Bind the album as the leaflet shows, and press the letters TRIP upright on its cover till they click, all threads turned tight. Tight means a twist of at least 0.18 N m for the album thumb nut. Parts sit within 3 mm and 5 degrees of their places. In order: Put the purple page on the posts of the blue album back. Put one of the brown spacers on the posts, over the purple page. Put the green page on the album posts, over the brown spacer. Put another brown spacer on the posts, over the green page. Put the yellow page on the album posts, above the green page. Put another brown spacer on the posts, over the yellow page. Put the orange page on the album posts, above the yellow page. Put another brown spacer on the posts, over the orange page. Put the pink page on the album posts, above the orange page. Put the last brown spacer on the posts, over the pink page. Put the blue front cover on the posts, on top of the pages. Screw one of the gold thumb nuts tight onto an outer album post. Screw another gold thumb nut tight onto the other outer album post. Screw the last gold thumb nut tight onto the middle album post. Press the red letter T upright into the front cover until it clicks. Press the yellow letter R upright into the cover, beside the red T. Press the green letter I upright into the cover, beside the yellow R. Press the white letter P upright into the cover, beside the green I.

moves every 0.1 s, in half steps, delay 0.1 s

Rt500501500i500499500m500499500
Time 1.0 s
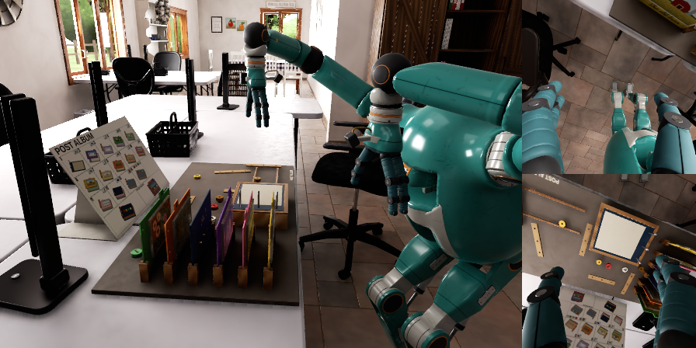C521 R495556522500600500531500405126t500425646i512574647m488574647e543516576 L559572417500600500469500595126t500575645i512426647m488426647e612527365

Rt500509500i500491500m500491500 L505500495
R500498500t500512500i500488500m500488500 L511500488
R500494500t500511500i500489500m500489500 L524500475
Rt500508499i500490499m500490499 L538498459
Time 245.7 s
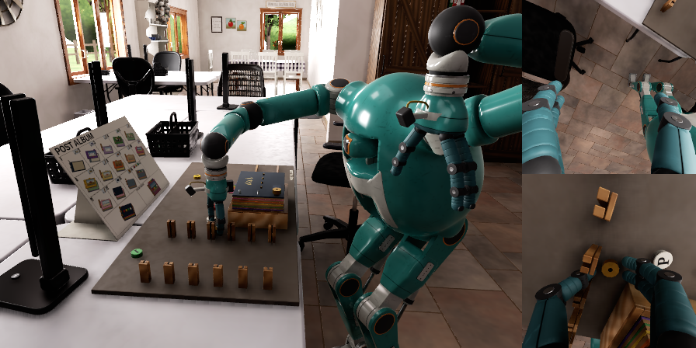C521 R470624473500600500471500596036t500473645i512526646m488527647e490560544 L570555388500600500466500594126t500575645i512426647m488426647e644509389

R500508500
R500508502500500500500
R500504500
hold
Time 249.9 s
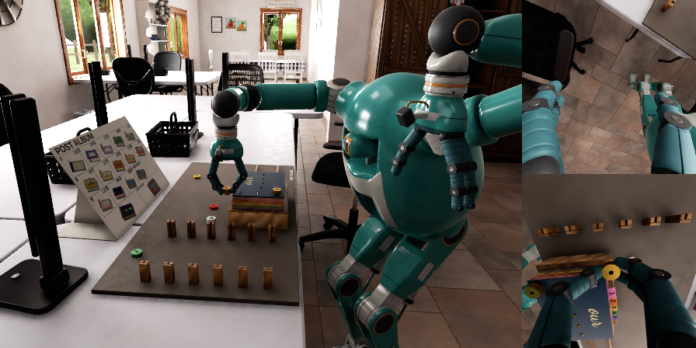C521 R477597481500600500400500500014t500485645i512515646m488516647e487546555 L570555388500600500466500594126t500575645i512426647m488426647e644509389

R513492513500438500500
R513494513500436500500
R511494513500436500500
R511492513500438500500
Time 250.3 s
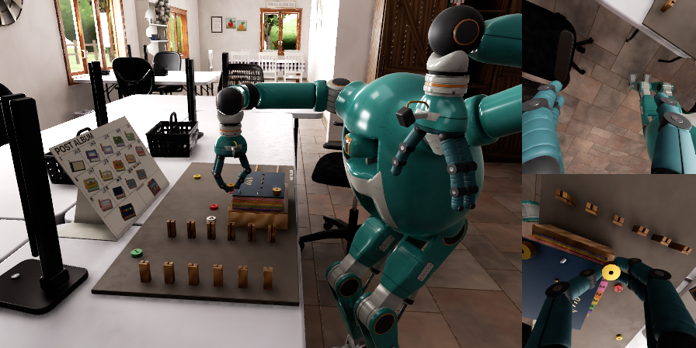C521 R480596484500600500411500455014t500485645i512515646m488516647e487545558 L570555388500600500466500594126t500575645i512426647m488426647e644509389

R511492513500438500500
R511494513500438500500
R511494513500440500500
R511496513500442500500
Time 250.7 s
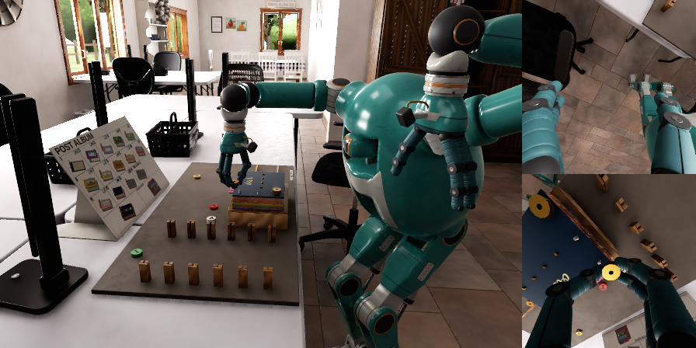C521 R482594486500600500441500420014t500485645i512515646m488516647e487544560 L570555388500600500466500594126t500575645i512426647m488426647e644509389

R510500512500448498500t500519492i500483493m500482493
R508504508500460498500
R505506505500474500500
R502508502500488500500
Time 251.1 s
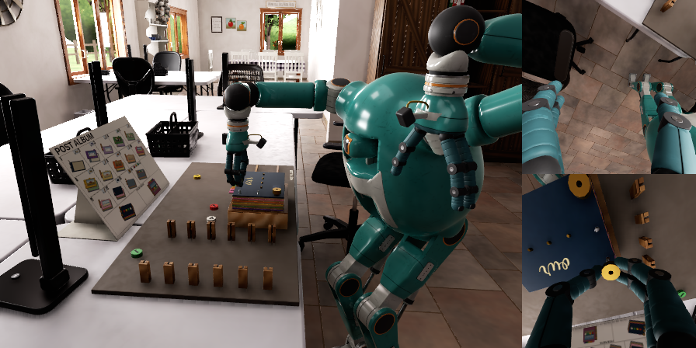C521 R484595489500600500472500404014t500484645i512515646m488515647e487545562 L570555388500600500466500594126t500575645i512426647m488426647e644509389

R500506500500496500500
R500504500
hold
hold
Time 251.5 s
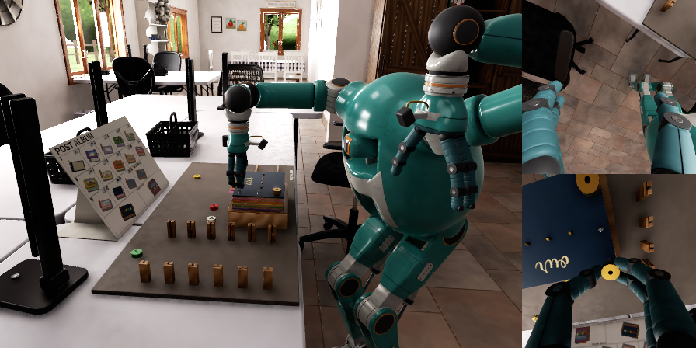C521 R484596489500600500475500403014t500484645i512515646m488515647e487546563 L570555388500600500466500594126t500575645i512426647m488426647e644509389

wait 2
R502500500500500502500
R502500500499500504500
R503502503499500504500
R503506503499500504500
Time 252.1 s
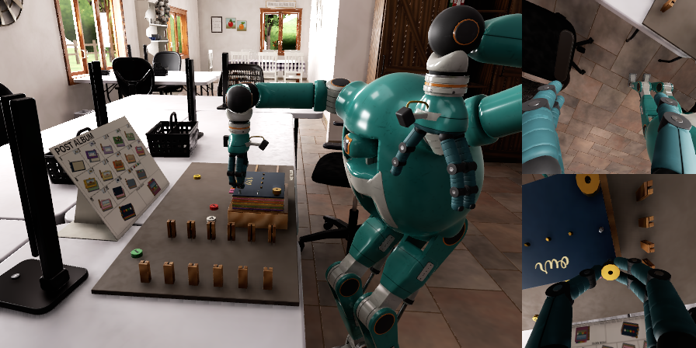C521 R485596489498600500475499403014t500484645i512515646m488515647e487546563 L570555388500600500466500594126t500575645i512426647m488426647e644509389

R502508502497500503500
R500510500
R500510500
R500510500
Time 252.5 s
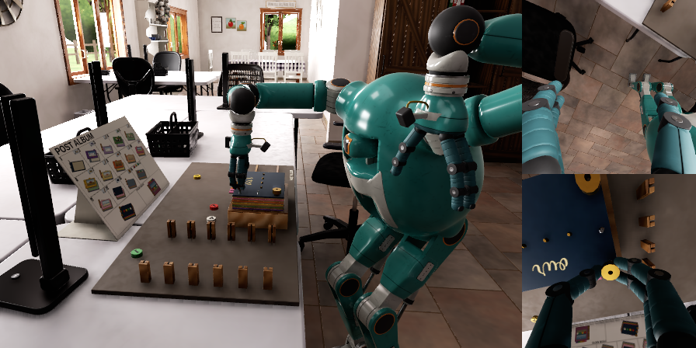C521 R485598489496600498475497403014t500484645i512515646m488515647e487547564 L570555388500600500466500594126t500575645i512426647m488426647e644509389

R500510500
R500510500
R500508500
R500506500
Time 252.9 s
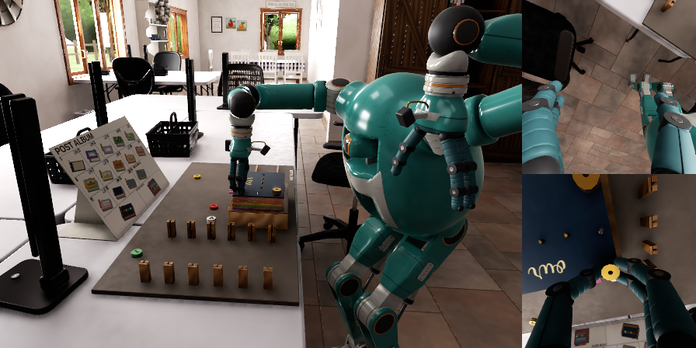C521 R485600489497600498475498403014t500484645i512515646m488515647e487548564 L570555388500600500466500594126t500575645i512426647m488426647e644509389

hold
hold
R500504500502524500500t500517493i500486495m500485494
R500504498502550500500t500515494i500488495m500487495
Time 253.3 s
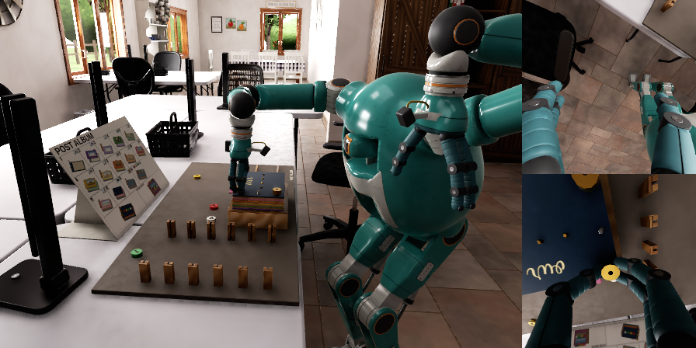C521 R485600489496600499469498405014t500484645i512515646m488515647e487548564 L570555388500600500466500594126t500575645i512426647m488426647e644509389

R500504498500580500500t500513495i500489496m500488495
R500506498500602500500i500490496m500489495e500498492
R500506498500612500500t500512496i500491497m500489496
R501504496502616500500t500511496m500490496
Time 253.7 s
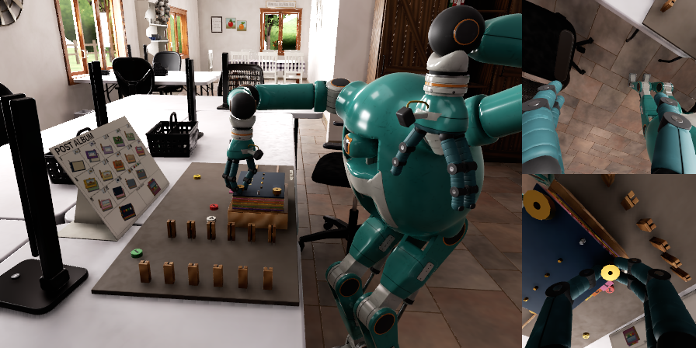C521 R485600489496600501416497446014t500484645i512515646m488515646e487547562 L570555388500600500466500594126t500575645i512426647m488426647e644509389

R499506496502618498500
R498506498500616500500i500492497
R498504498500616500500t500511496
R497506497500616500500m500491497
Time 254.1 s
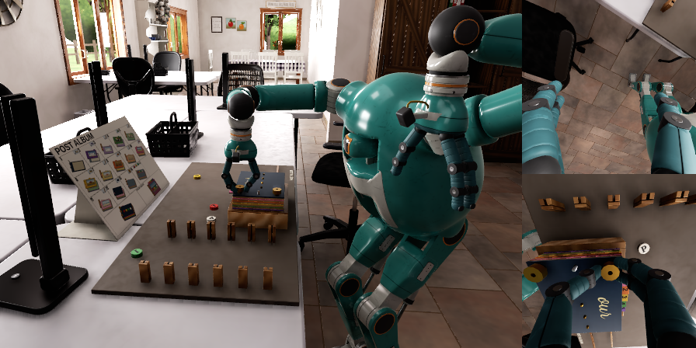C521 R485600488498600504404497528014t500483645i512515646m488515646e487548560 L570555388500600500466500594126t500575645i512426647m488426647e644509389

R497506497500616500500
R496504499502616500500
R496506499502616500500
R496506499502616500500
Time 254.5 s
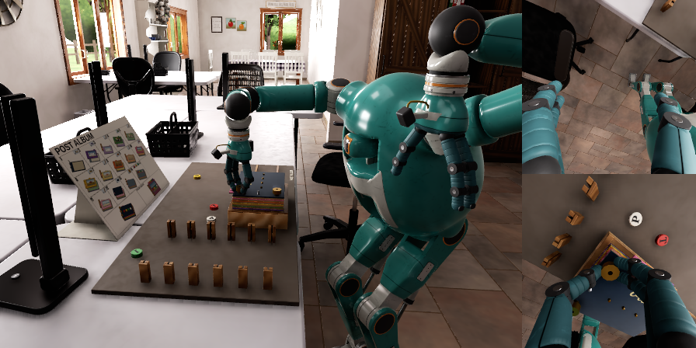C521 R485600488501600504458497590014t500483645i512515646m488516646e487549560 L570555388500600500466500594126t500575645i512426647m488426647e644509389

R496504501500616500500
R496504501500616500500
R495506503500616500500e499500512
R495506503502618500500
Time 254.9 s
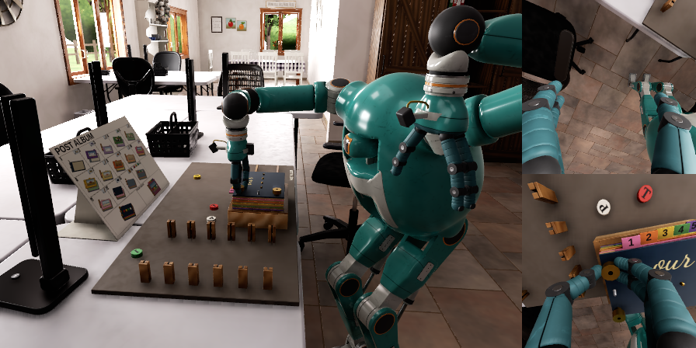C521 R484600488504600501540498592015t500484645i512515646m488516646e487550561 L570555388500600500466500594126t500575645i512426647m488426647e644509389

R497504503502616498500
R497506503500616498500
R499506504500616500500
R499504504502616500500
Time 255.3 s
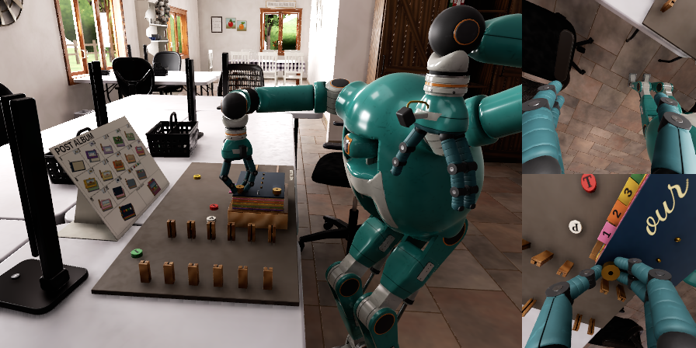C521 R484600489503600498595498530015t500484645i512515646m488516646e487550564 L570555388500600500466500594126t500575645i512426647m488426647e644509389

R499506504502616498500
R501506504502616498500
R501506504502616500500
R502506502502618500500
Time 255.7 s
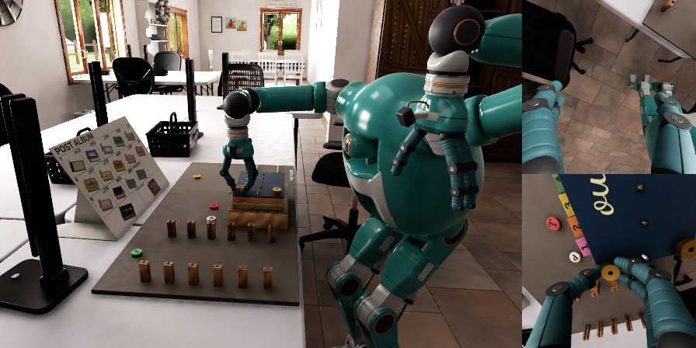C521 R484600489500600497586498449015t500484645i512515646m488516646e487551565 L570555388500600500466500594126t500575645i512426647m488426647e644509389

R502506502500616500500
R503506503500608500500
R502506500500570498500
hold
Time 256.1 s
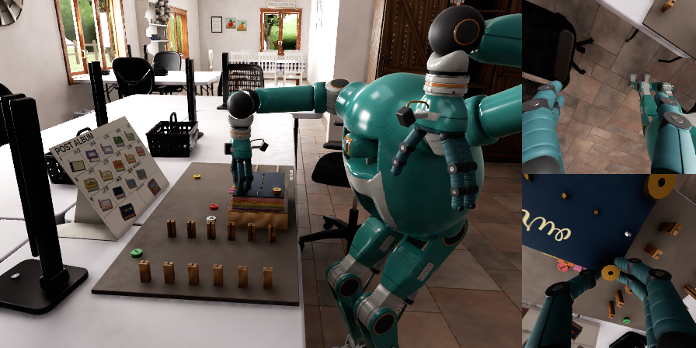C521 R484600489498600497532498405015t500484645i512515646m488516646e487552565 L570555388500600500466500594126t500575645i512426647m488426647e644509389

hold
hold
R500500500
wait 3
R500504500500498500500t500506498i500495498m500494498
R500506500500492500500t500501500i500499500m500499500
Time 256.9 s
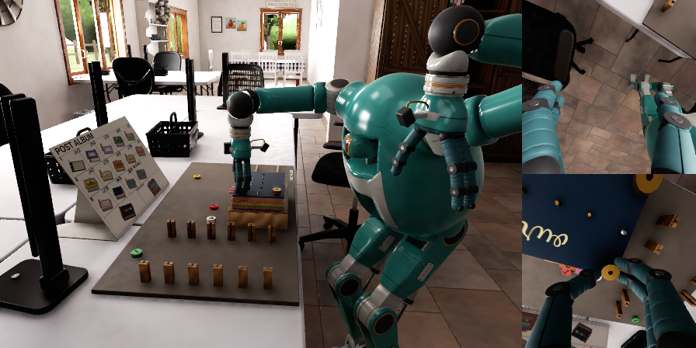C521 R484600489498600497530498405015t500484645i512515646m488516647e487552565 L570555388500600500466500594126t500575645i512426647m488426647e644509389

R500506500500468500500t500499500i500501500m500501500
R498506502500438500500t500498500i500503500m500503500
R498504502502410500500t500497500i500504500m500504500
R498502500502394500500t500496500i500504500m500504500
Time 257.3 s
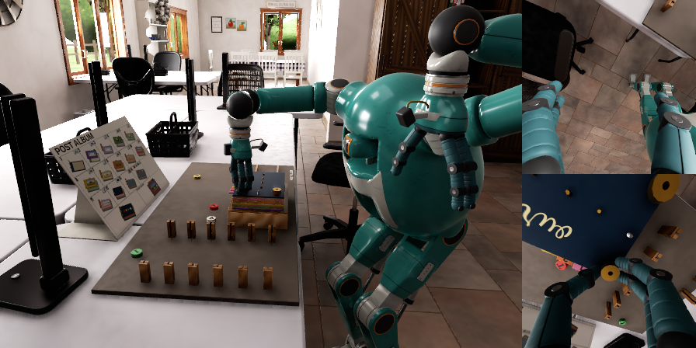C521 R484601489499600497559498419019t500481646i512518647m488518647e487552565 L570555388500600500466500594126t500575645i512426647m488426647e644509389

R498500498502388500500m500503500
R498500498500384500500m500502500
R498500498500384500500
R499500496500384500500
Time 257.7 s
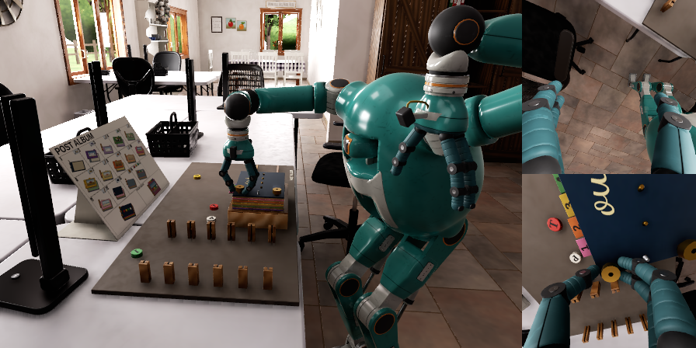C521 R484601489501600498599498490026t500478646i512521647m488522647e487551564 L570555388500600500466500594126t500575645i512426647m488426647e644509389

R501498496500384502500
R500498498500384502500
R500500498500386502500
R502500498500386502500
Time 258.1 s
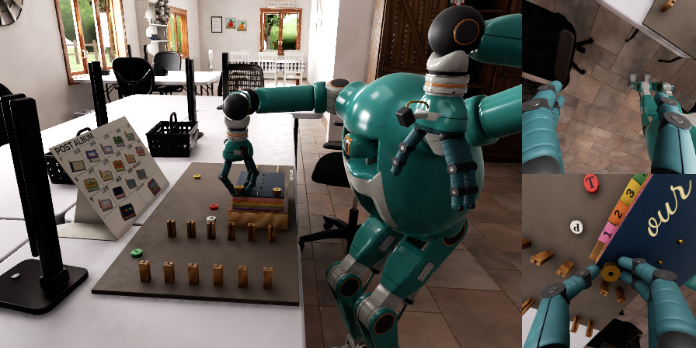C521 R484601488501600500573499568026t500478646i512521647m488522647e487551562 L570555388500600500466500594126t500575645i512426647m488426647e644509389

R502500498500384502500
R502500500498384502500
R502500500498384502500
R502500500498384500500
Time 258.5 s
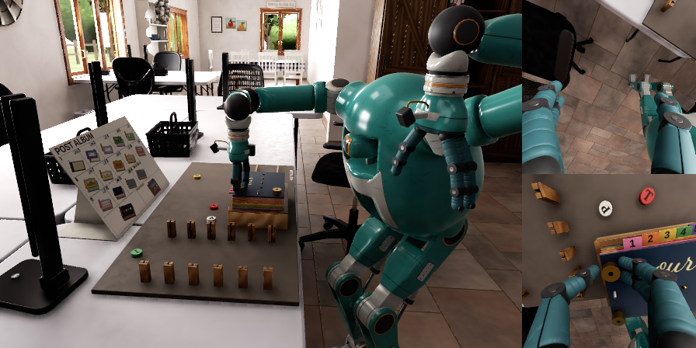C521 R484601488500600500496500600026t500478646i512521647m488522647e487550562 L570555388500600500466500594126t500575645i512426647m488426647e644509389

R502500500500384500500
R502500500500386500500e500490502
R502500502498386500500
R500500502498384500500
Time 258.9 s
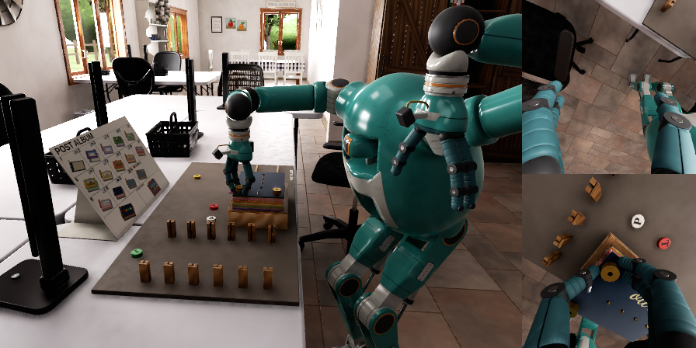C521 R485601488500600501422500563026t500478646i512521647m488522647e487549562 L570555388500600500466500594126t500575645i512426647m488426647e644509389

R500500502500384500500
R500500502500384500500
R500500502500384500500
R500500502498386500500
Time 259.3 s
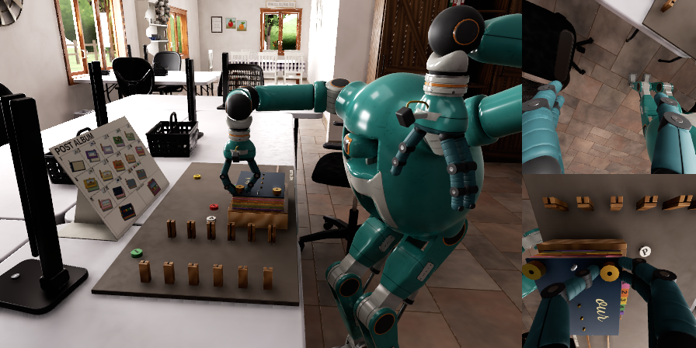C521 R485601489500600501402500482026t500478646i512521647m488522647e487549563 L570555388500600500466500594126t500575645i512426647m488426647e644509389

R500500502498386500500
R500500502500384500500
R500500500500384500500
R498500500500392500500
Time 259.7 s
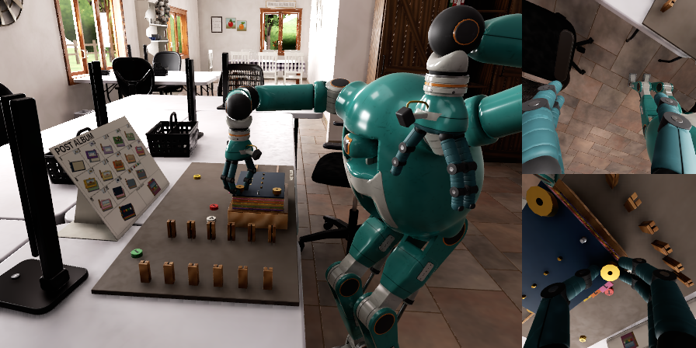C521 R485601489500600501449500414026t500478646i512521647m488522647e487548563 L570555388500600500466500594126t500575645i512426647m488426647e644509389

R498500500500432500500
R500500500500474500500
hold
hold
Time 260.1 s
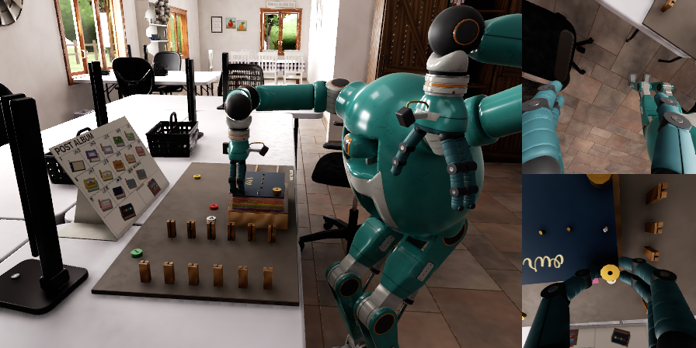C521 R485601489500600501488501401026t500478646i512521647m488522647e487548563 L570555388500600500466500594126t500575645i512426647m488426647e644509389

Rt500505500i500496500m500495500
Rt500506500i500495500
Rm500494500
Rt500501500i500495500m500494500
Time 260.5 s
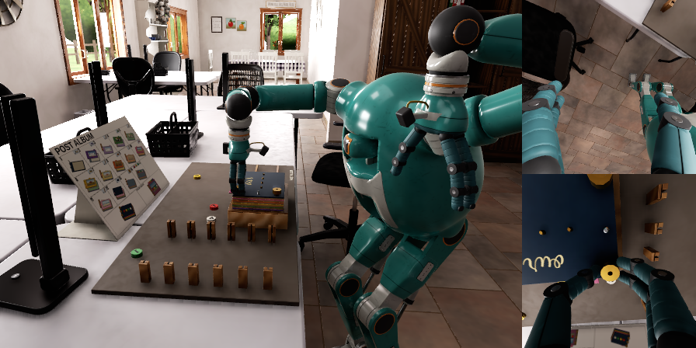C521 R485601489500600501487501401019t500481646i512517647m488518647e487548563 L570555388500600500466500594126t500575645i512426647m488426647e644509389

Rt500502499i500499500m500498499
Rt500506498i500497499m500496498
Rt500511496i500494498m500494497
Rt500513495i500492497m500491497
R500500500500504500500
R500500500500528500500i500492497
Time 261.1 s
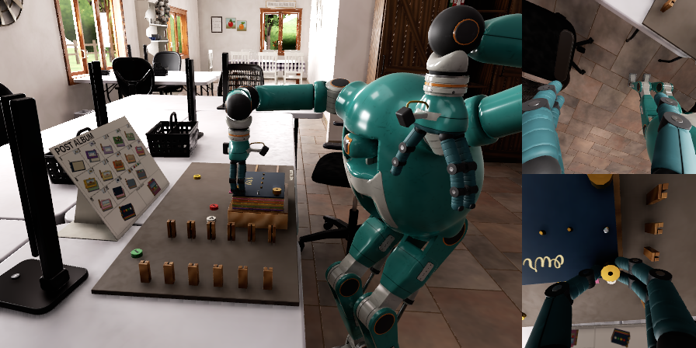C521 R485601489500600501486501401016t500483645i512516646m488517647e487549563 L570555388500600500466500594126t500575645i512426647m488426647e644509389

R500500500500556500500
R500500498500584500500
R500500498500604500500e500494500
R500500498500616500500
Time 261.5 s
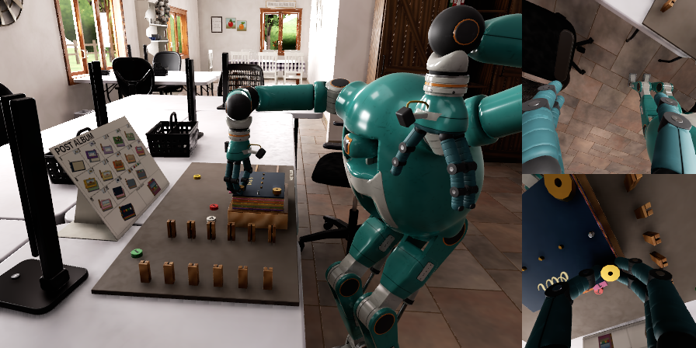C521 R485601489500600500434500425016t500483645i512516646m488516646e487548563 L570555388500600500466500594126t500575645i512426647m488426647e644509389

R500500498502616500500
R500500498502616500500
R500500498500618500500
R498500498500618500500
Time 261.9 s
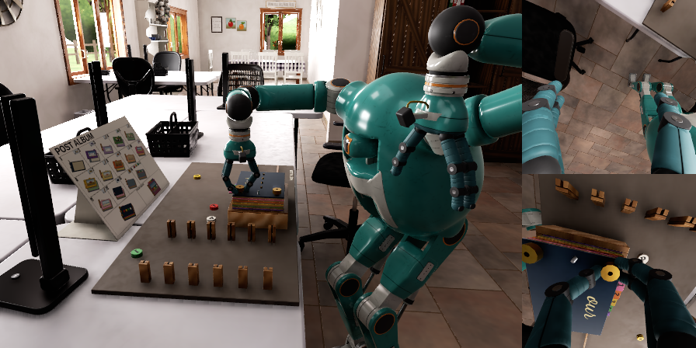C521 R485601489500600501400500501015t500483645i512516646m488516646e487549563 L570555388500600500466500594126t500575645i512426647m488426647e644509389

R498500498500618500500
R498500498502618500500
R498500500502616500500
R498500500500616500500
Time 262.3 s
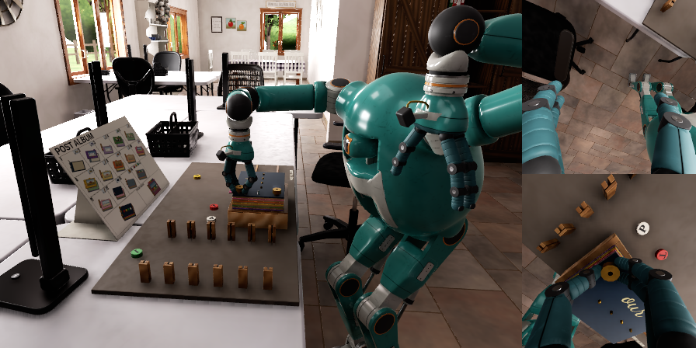C521 R485601488500600501436499577016t500483645i512516646m488516646e487549562 L570555388500600500466500594126t500575645i512426647m488426647e644509389

R498500500500618500500
R498500500502616500500
R498500500502616500500
R498500502500616500500
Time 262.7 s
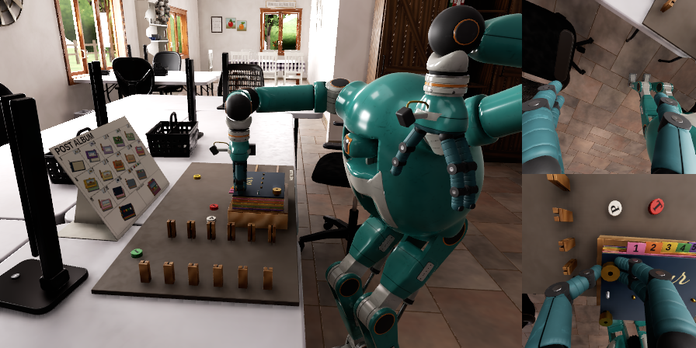C521 R484601488500600501517499599015t500483645i512516646m488516646e487550562 L570555388500600500466500594126t500575645i512426647m488426647e644509389

R498500502500618500500
R498500502502618500500
R500500502502618500500e500496502
R500500502500616500500
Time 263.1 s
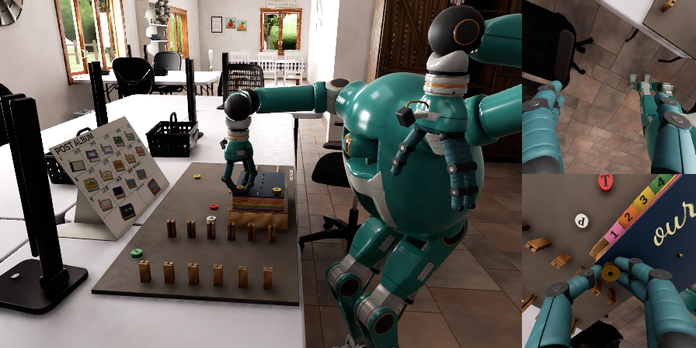C521 R484601488500600500586500550015t500483645i512516646m488516646e487551562 L570556388500600500466500594126t500575645i512426647m488426647e644509389

R500500502500616500500
R500500502502618500500
R502500502502618500500
R502500502500618500500
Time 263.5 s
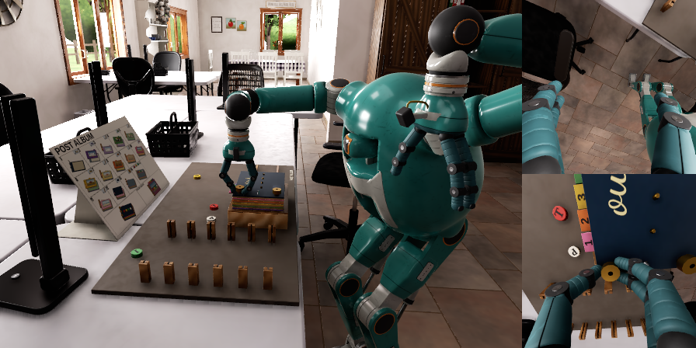C521 R484601489500600501594501467015t500483645i512516646m488516646e487551562 L570555388500600500466500594126t500575645i512426647m488426647e644509389

R502500502500616500500
R502500500500618498500
R502500500500610498500
R502500500500570500500
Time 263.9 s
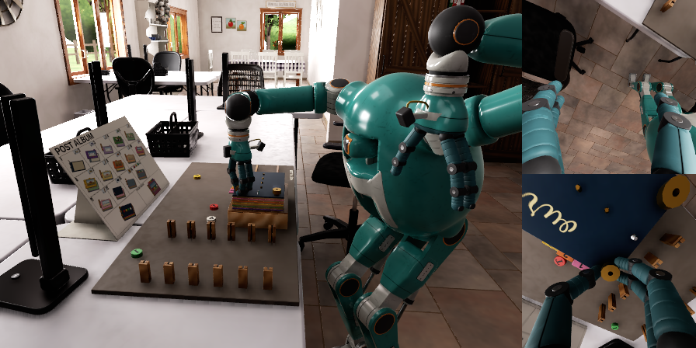C521 R484601489500600500537500407015t500483645i512516646m488516646e487552563 L570555388500600500466500594126t500575645i512426647m488426647e644509389

hold
hold
hold
R500500500500498500500t500506498i500496499m500496499
R500500500500492500500t500501500i500499500m500499500
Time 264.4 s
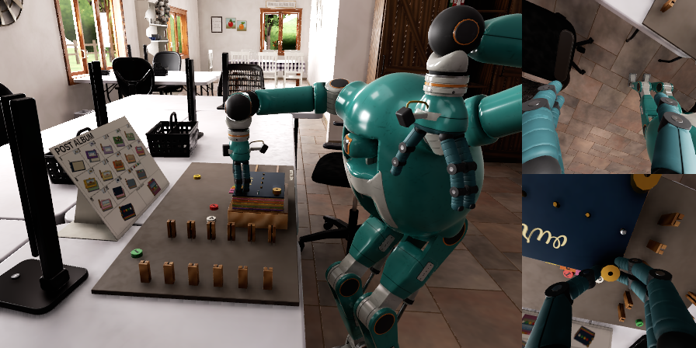C521 R484601489500600500527500404015t500483645i512516646m488516646e487553563 L570555388500600500466500594126t500575645i512426647m488426647e644509389

R500500498500466500500t500498500i500502500m500502500
R500500498500438500500t500497500i500503500m500503500
R500500498500410500500t500497500i500504500m500504500
R498500500500394500500
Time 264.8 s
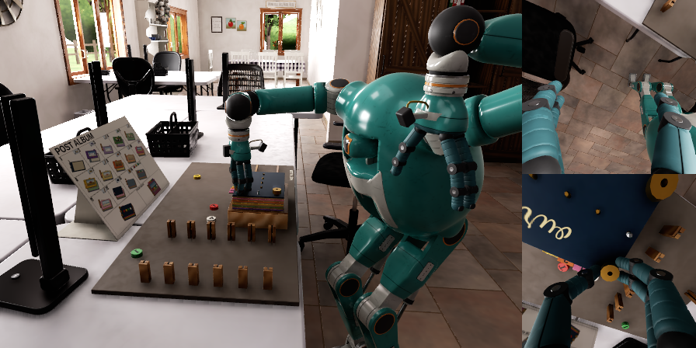C521 R484601489500600500557500418021t500480646i512518647m488518647e487552562 L570555388500600500466500594126t500575645i512426647m488426647e644509389

R498500500500386500500t500498500
R500500498498384500500
R500500498498384500500i500501500m500501500
R500500500500384500500
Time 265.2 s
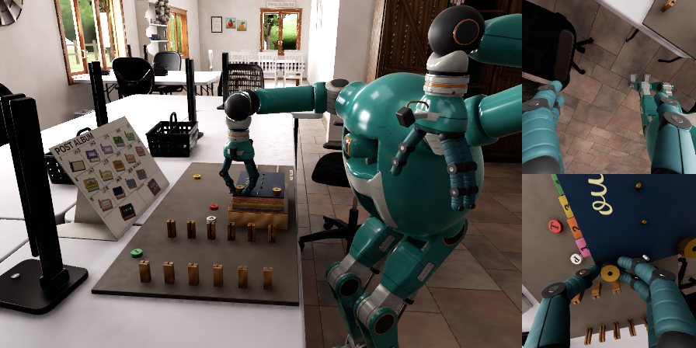C521 R484601489500600500599500487026t500478646i512521647m488521647e487552562 L570555388500600500466500594126t500575645i512426647m488426647e644509389

R500500500500384500500
R500500498500384500500
R500500498498384500500
R500500498498386500500e500490502
